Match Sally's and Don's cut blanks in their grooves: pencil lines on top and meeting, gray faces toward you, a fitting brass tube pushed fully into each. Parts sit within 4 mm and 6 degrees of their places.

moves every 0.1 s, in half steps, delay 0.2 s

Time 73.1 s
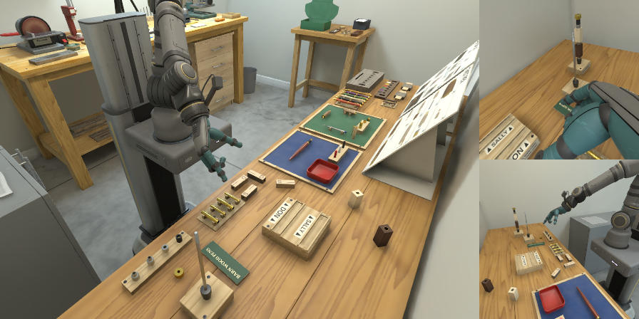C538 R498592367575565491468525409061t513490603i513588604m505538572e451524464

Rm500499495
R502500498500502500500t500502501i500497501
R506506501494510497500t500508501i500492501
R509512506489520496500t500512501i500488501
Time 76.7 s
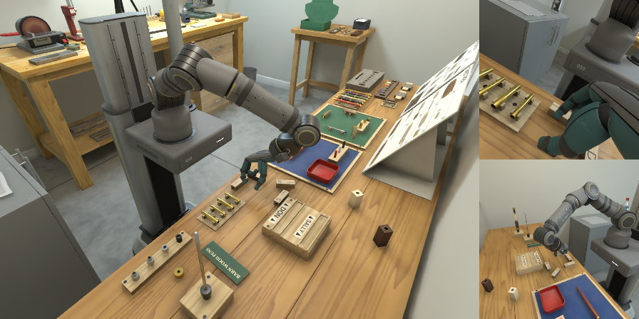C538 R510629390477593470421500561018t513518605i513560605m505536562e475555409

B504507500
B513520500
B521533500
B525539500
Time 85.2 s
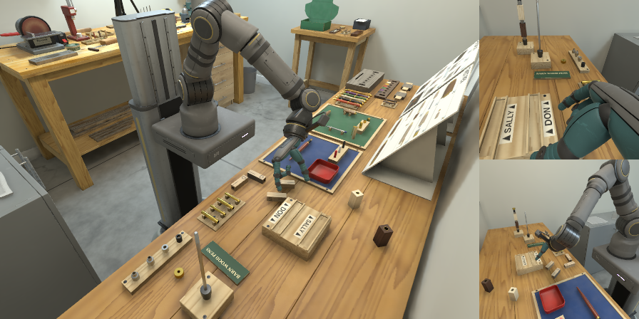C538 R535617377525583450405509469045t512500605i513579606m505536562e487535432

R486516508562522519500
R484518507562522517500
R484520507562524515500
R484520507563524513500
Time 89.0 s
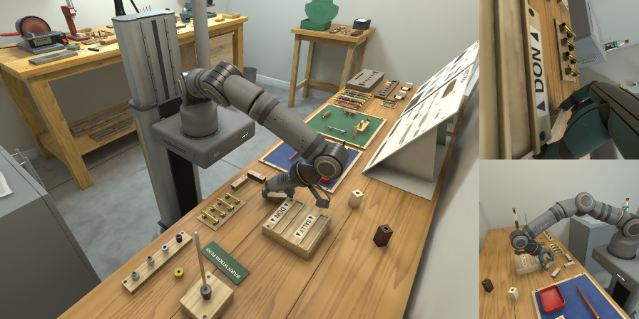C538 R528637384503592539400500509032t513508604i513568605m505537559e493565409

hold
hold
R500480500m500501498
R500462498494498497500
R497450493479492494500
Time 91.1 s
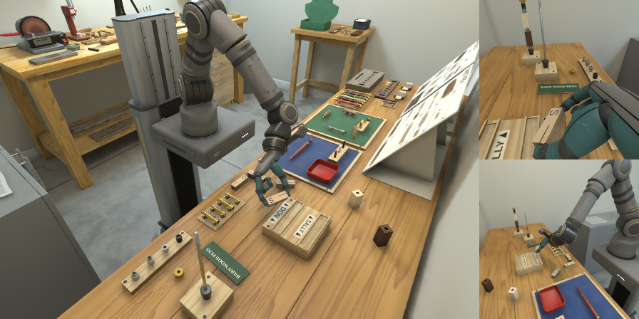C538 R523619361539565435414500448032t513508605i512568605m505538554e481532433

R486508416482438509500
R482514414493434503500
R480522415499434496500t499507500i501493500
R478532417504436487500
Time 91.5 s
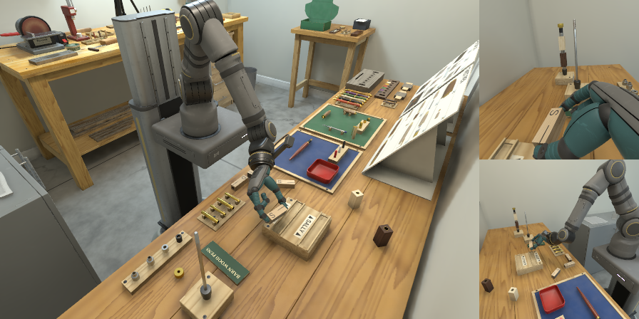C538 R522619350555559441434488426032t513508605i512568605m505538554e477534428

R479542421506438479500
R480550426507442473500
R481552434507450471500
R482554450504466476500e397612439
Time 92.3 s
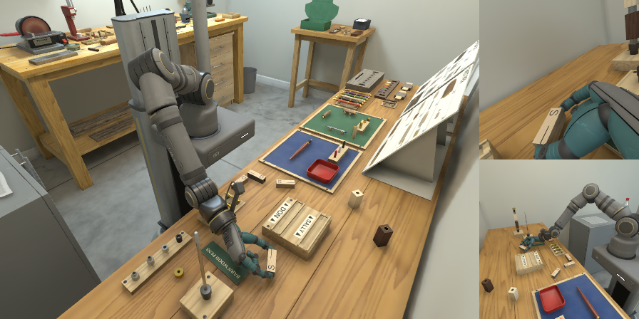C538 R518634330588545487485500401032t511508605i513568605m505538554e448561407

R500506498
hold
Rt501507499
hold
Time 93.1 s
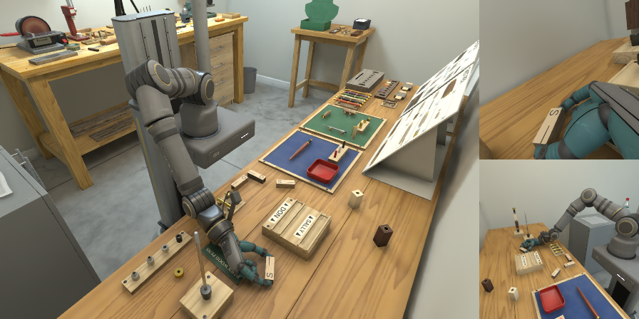C538 R518637329589544487486500401032t512508604i513568605m505538554e448563406

hold
hold
R502500500t502506500
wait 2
Rt500503500i500497500
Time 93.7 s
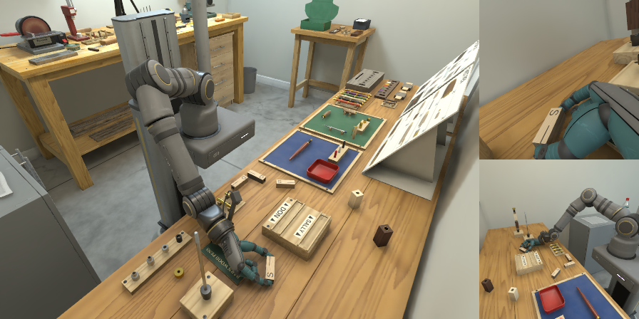C538 R518637329589544487486500401032t513508604i513568605m505538554e448563406

Rt499500500i500501500
Rt499499500
Rt499498500i500501500
Rt500498500i500502500
Rt500497500i500503500
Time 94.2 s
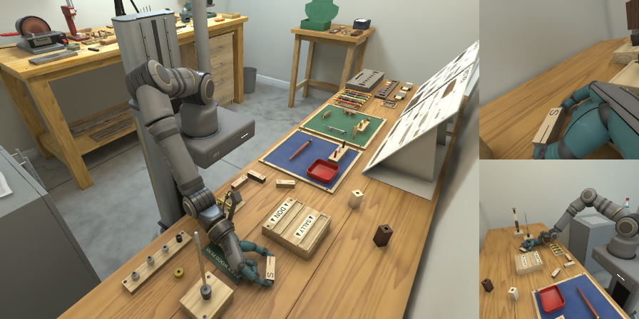C538 R518637329589544487486500401035t512506604i513569605m505538554e448563406

Rt500493500i500509500m500499503
Rt500494500m500500505
Rm500499506
Rm500500505
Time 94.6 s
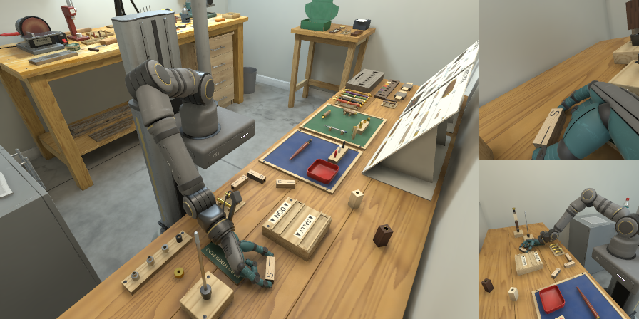C538 R518637329589544487486500401044t512501604i513577606m505537557e448563406

hold
hold
R500486500
R500470500
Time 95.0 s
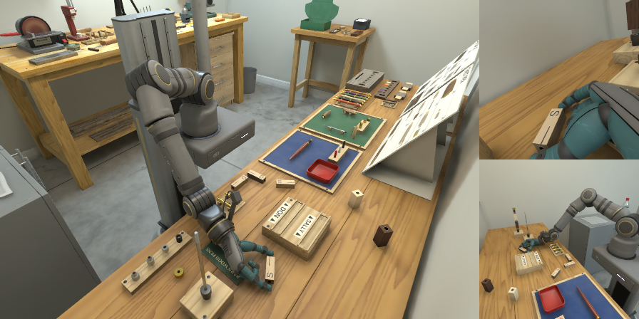C538 R518637329589544487486500401046t512499604i513579606m505537562e448563406

R500460500
R500462500
R500476500
Rt500501500
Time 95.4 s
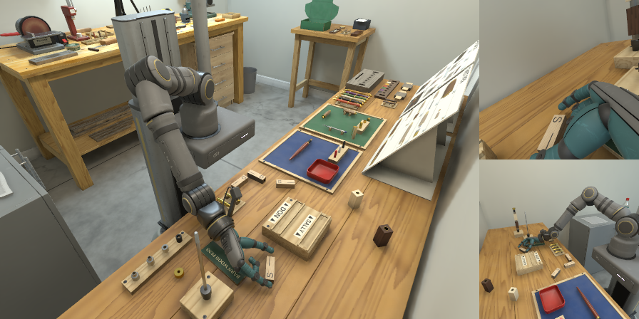C538 R518632329589544487486500401046t512499604i513579606m505537562e448559408

hold
hold
R502496502500510502500t500504500i500498500
R503494505499524504500t500509500i500493500
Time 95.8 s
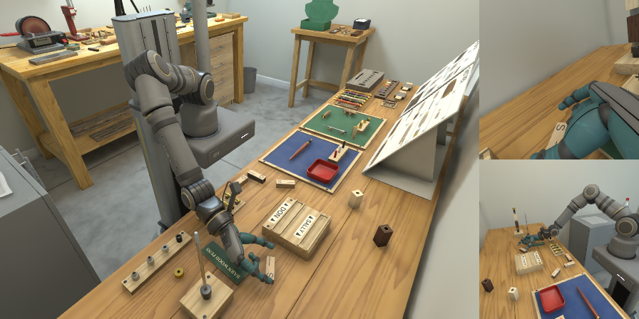C538 R518630329589544487486500401046t512500604i513579606m505537562e448558408

R507490507499542508500t500513500i500489500
R507490509500556510500t500512500i500489500
R505490509504564515500t500510500i500489500
R503490509505568515500t501500500i500498500
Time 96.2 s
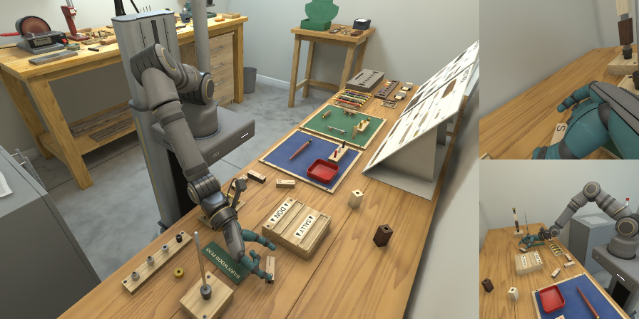C538 R519629330583547470466499406029t512511604i513568606m505537562e458550411

R505490509508568514500t501504500i501494499m500500498
R507492509508568512500t500501500i500496500m500500501
R508492510509568508500t500504500
R508494510511570506500t500502500i500498500m500500501
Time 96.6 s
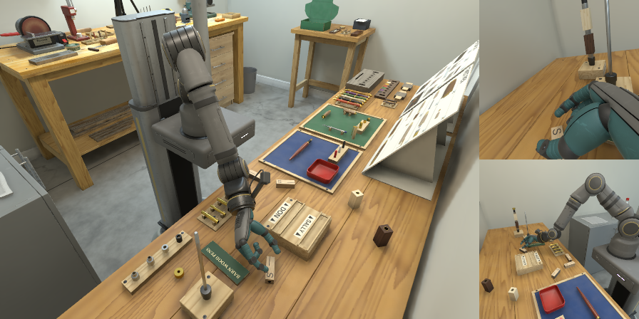C538 R518628330565553445436499423022t513515604i513562605m505537561e476544416

R508496510511570504500t500507499i500494499m500500498e553524497
R509498508511570504500t499500500i500499500m499500500e545536487
R509500508516568503500t499500500i500502500m500500501
R509500506518566501500
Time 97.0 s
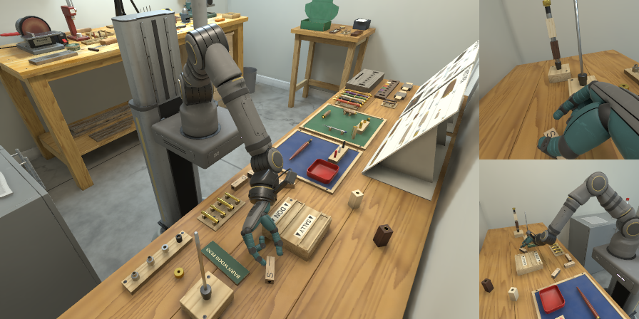C538 R519626331536558427411500455015t513520604i513557605m505537561e486547417

R509500506524564502500
R508504503526560504500
R506512501524546504500
R503520496518532501500
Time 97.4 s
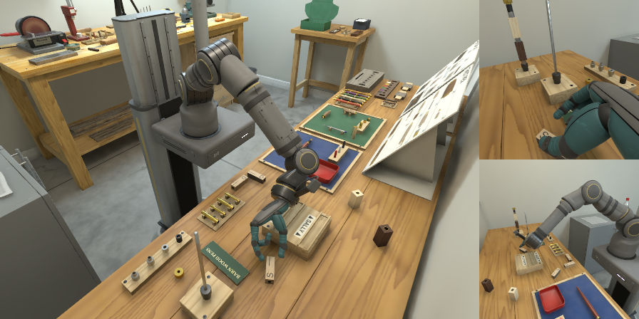C538 R519627331506567426400501493017t512519604i513560605m506537563e493558413

hold
R498508498
R500500500500502500500
hold
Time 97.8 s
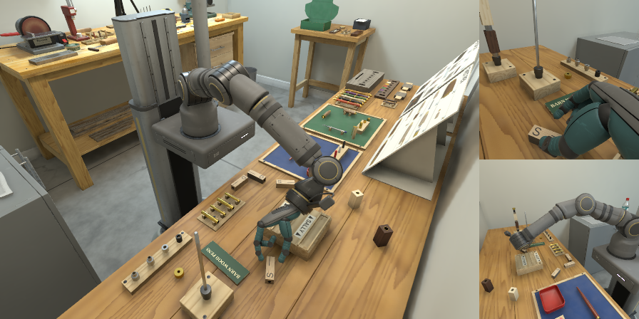C538 R519630331492575434401500512017t512519604i513560605m506537563e497566410

hold
hold
R501512496
R501526494
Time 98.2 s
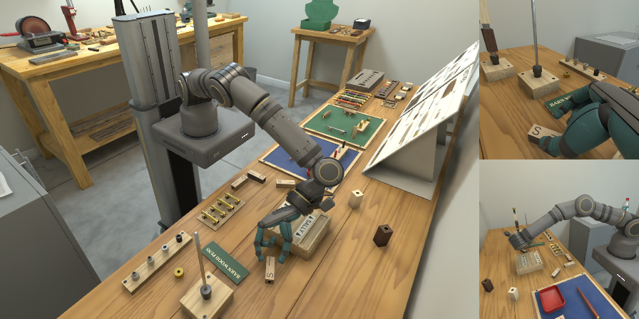C538 R519630332492574434401500513017t512519604i513560605m506537563e497566410

R499534494
R499530494
R499520496
hold
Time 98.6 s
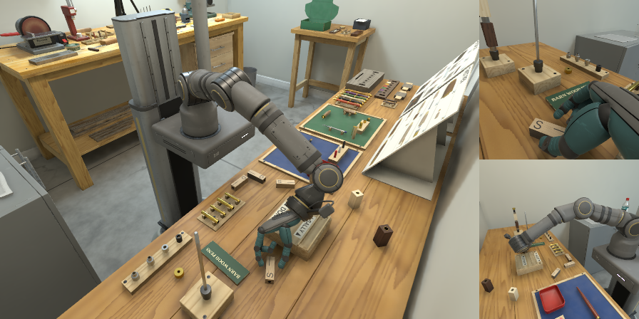C538 R519635330492574434401500513017t512519604i513560605m506537563e498570410

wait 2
Rt501502500i500498500
Rt501504500i500496500
Rt500504500
Rt500504500i500496500
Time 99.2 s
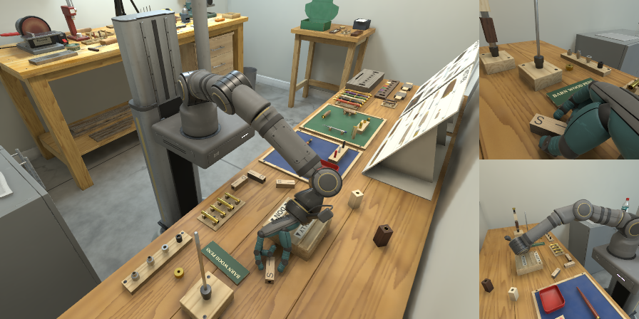C538 R519636330492574434401500512015t513520604i513559605m506537563e498571409

Rt500503500i500496500
Rt500503500i500496500
Rt500503500i500495500
Rt500503500i500495500
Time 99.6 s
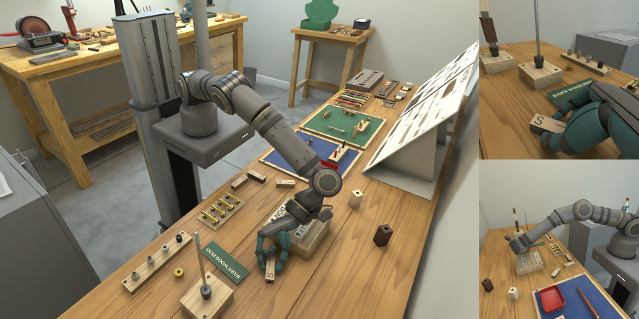C538 R519636330492574434401500512008t513525604i513554605m506537563e498571409

Rt500501499i500498499
Rt500505498i501495498m500500498
Rt500506498i501494498m500500497
Rt501507499
Rm500500497
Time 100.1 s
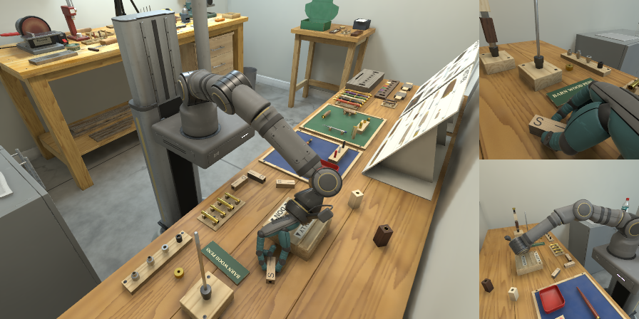C538 R519636330492574434401500512007t513525604i513552605m506537562e498571409

hold
Rm500500497
Rt500506498
R500496500
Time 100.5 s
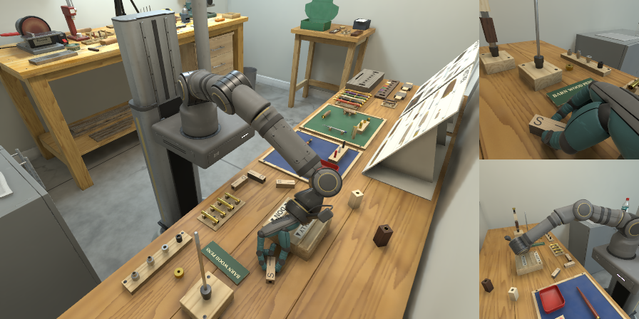C538 R519636330492574434401500512006t513526604i513552605m506537558e498571409

R500482500500498500500m500500498
R502464502500494500500
R507454507500478498500
R512454512498460498500
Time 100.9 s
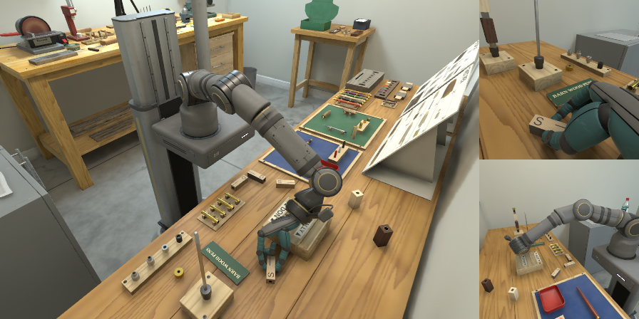C538 R520633330492574434401500511006t513526604i513552605m506537556e498569410

R515462517499446496500
R517472519501438496500
R519478521503436496500
R521482522503434496500
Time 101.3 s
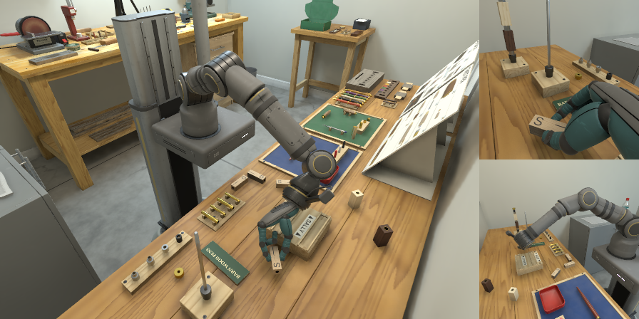C538 R523626333513574434401502483006t513526604i513552605m506537555e491554414

R521484522503436496500
R521486520503436496500
R521486518503436496500
R521488518505434497500
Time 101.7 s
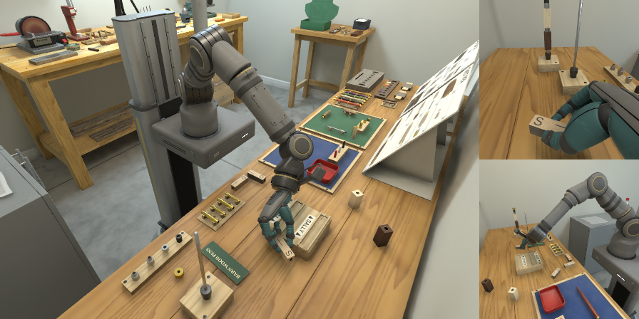C538 R527624336536574443413504451006t513526604i513552605m506537555e483543420

R521488518505434497500
R521490518505434497500
R524490516505436497500
R524492516505436497500
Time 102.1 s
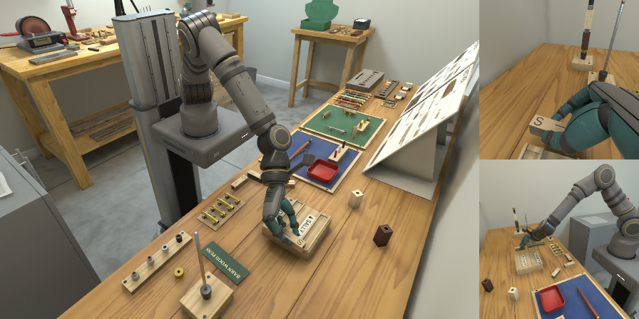C538 R531622340556574463439506421006t513526604i513552605m506537555e477538424

R524492516505436497500
R524494516504434499500
R524494514504434499500
R526492515504434499500
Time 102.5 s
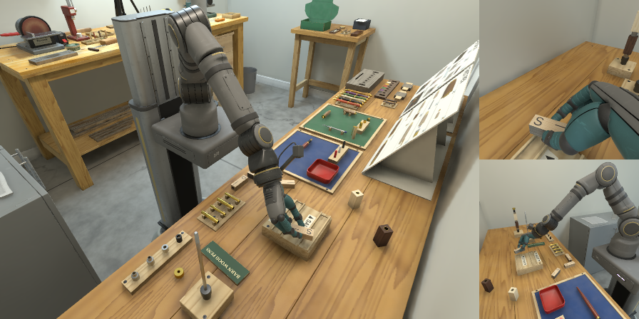C538 R536620344567574489473509404006t513526604i513552605m506537555e470538422

R526492513504436499500
R528494513504436499500e489532468
R528496513504436501500e504536466
R532498516504434501500
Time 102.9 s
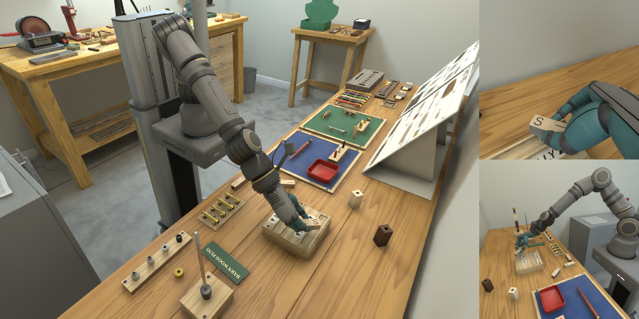C538 R540619347565574517512512401006t513526604i513552605m506537555e464543417

R529500517504434501500
R529502517506434501500
R529504517504438503500
R530508515504440503500
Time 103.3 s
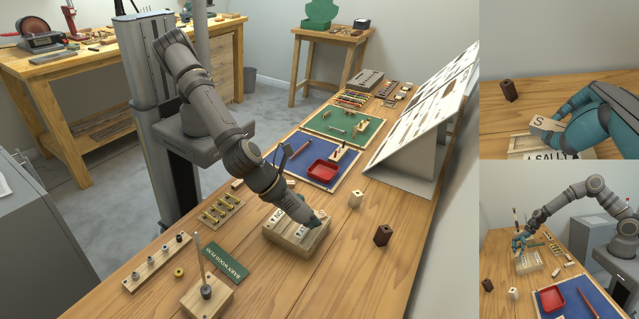C538 R546619351551573546554515417006t513526604i513552605m506537555e467551410

R524514512502452502500
R519518507502468500500
R511514504502484500500
hold
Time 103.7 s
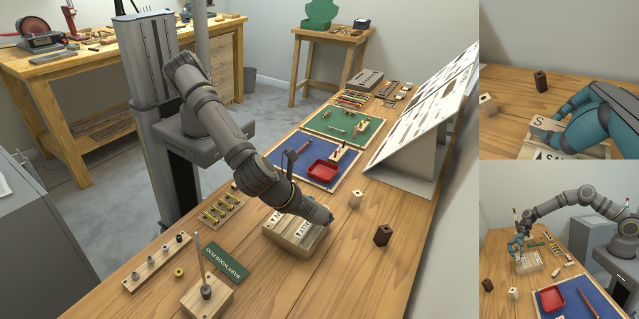C538 R549621354534573559575517436006t513526604i513552605m506537555e473561404

hold
hold
R500510500501502504500
R500518502503504507500
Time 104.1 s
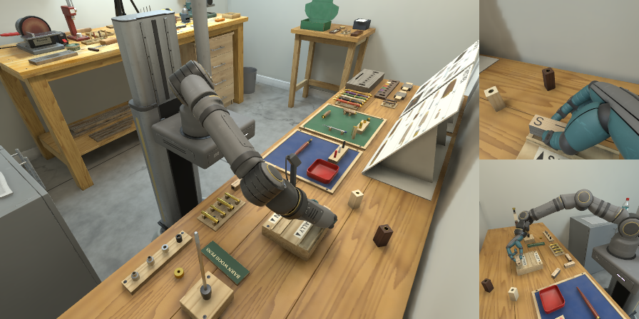C538 R550622354532573561577517439006t513526604i513552605m506537555e474563404

R500520502503504507500
R502516502
R502508498
R505504497
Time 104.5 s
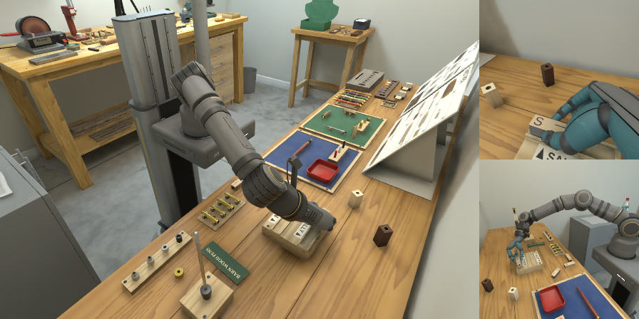C538 R550625354530573561576521438006t513526604i513552605m506537555e475564404

R502500498497500495500
R500500500492500490500
R498500502489500484500
R497502504485500481500
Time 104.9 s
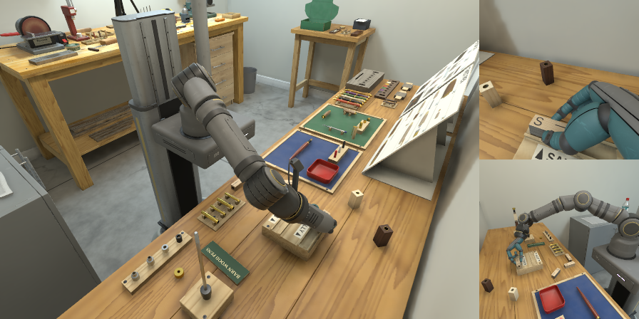C538 R551626354532573560576518438006t513526604i513552605m506537555e475564403

R495504503487500482500
R497504506488502486500
R497504506492500488500
R499504506493500491500
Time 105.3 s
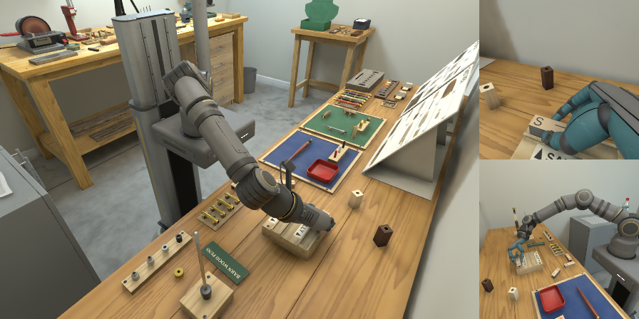C538 R550627355540574554577505437006t513526604i513552605m506537555e469563403

hold
Rt502505499m500500499
hold
hold
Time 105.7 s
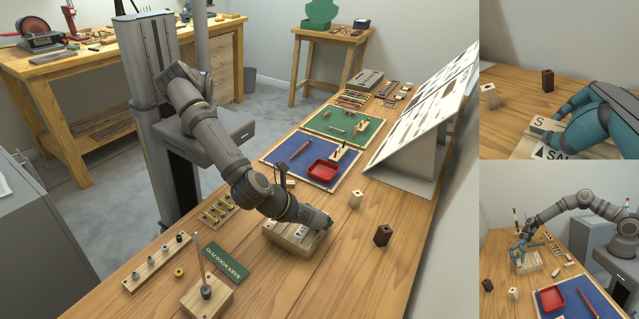C538 R550627355543574552577500436006t513526604i513552605m506537555e466563403

Rt500503499i500497499
Rt499500500i500500501m500500501
Rt500499500i500501500
Rt500498500i500501500
Rt500498500i500502499
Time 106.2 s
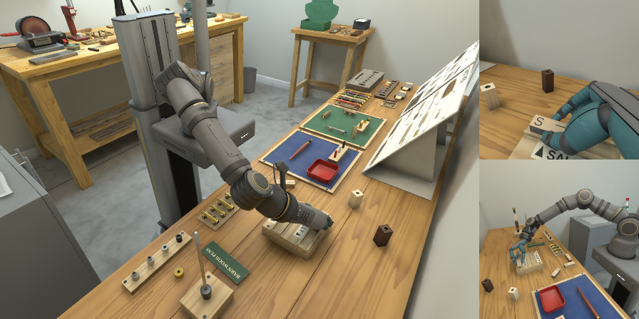C538 R550627355543574552577500436008t512525604i513553606m506537555e466563403

Rt500497500i500503500
Ri500504500
Rt501497500i500504500m500500502
Rm500500505
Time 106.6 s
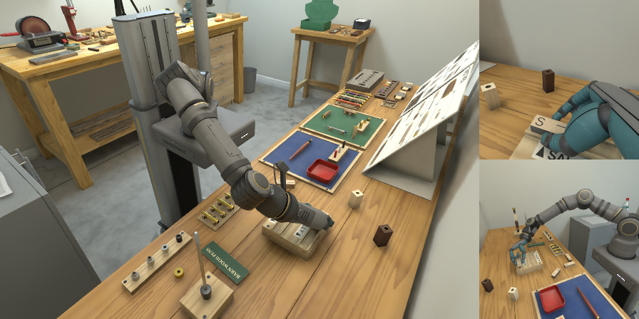C538 R550627355543574552577500437012t512522604i513556605m506537555e466563403

hold
Rm499500504
Rm499500503
hold
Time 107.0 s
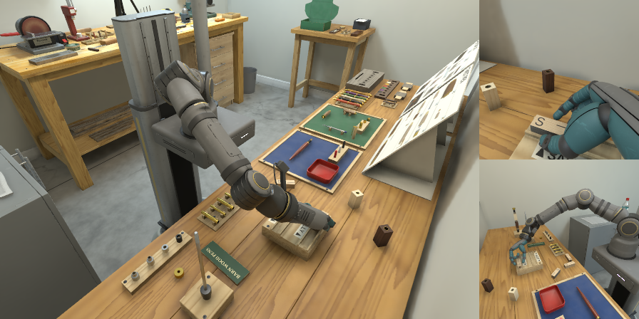C538 R550627355543574552577500436015t513520604i513559605m506537560e466563403

Rm500500501
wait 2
R500486500
R500470500
R500448500
R500438500
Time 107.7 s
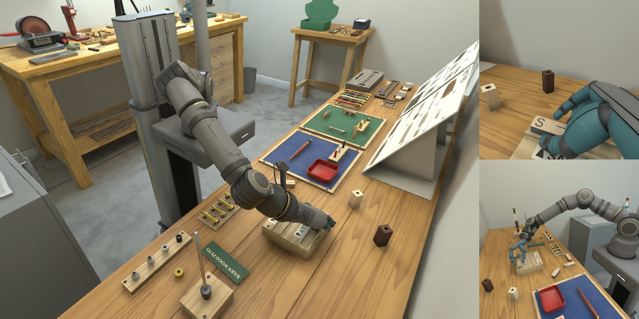C538 R550625355543574552577500437015t513520604i513559605m505537562e466562404

R500442500
R500454500
R500472500
hold
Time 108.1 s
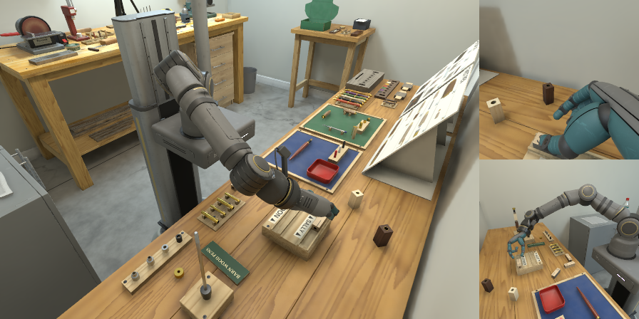C538 R550616355543574552577500436015t513520604i513559605m505537562e466557406

hold
hold
B500499500
B496493500
R500500500 B490481500
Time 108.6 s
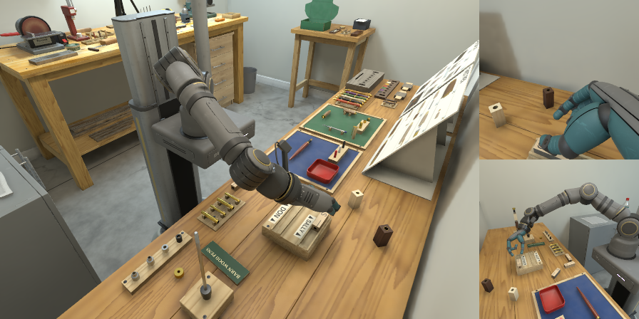C538 R550614355543574552577500436015t513520604i513559605m505537562e466556406

B483468500
B478457500
B474451500
B473448500
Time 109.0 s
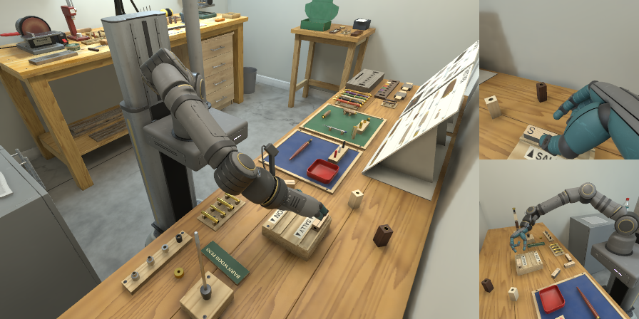C538 R535614348543574552577500436015t513520604i513559605m505537562e454556401

B474450500
B477455501
B481464501
B487475500
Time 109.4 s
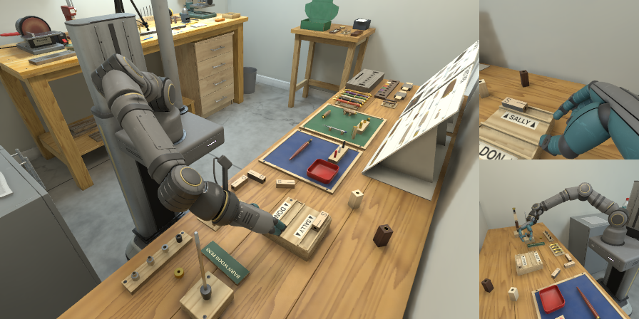C538 R516614340543574552577500437015t513520604i513559605m505537562e432556391

hold
hold
hold
hold
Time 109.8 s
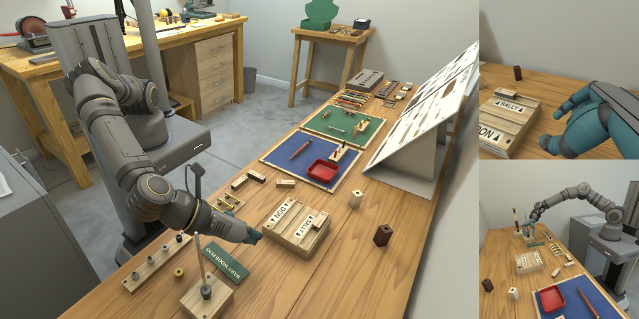C538 R509614337543574552577500437015t513520604i513559605m505537562e425556389

hold
hold
hold
R506502513502506502500t500498500i500501500
R511504530505514507500
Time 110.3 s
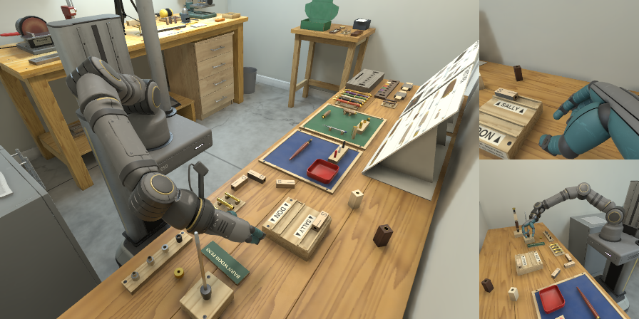C538 R510614337543574552577500437015t513520604i513559605m505537562e425556389

R521506554508524512500
R527510576511534516500
R536514598513542520500
R539518612510548522500
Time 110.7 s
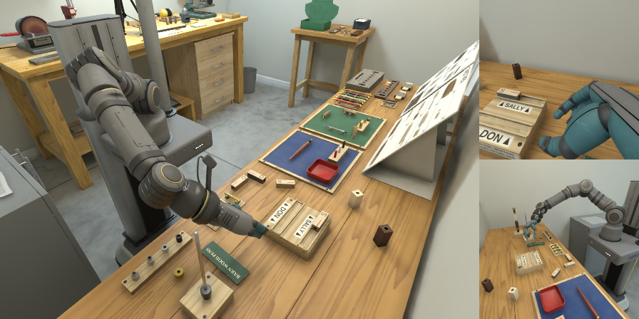C538 R513615345545574550569507428018t513518604i513560605m505537562e426548394

R542520619505550519500
R542522621497552516500
R542526623492552511500
R542524623487552502500
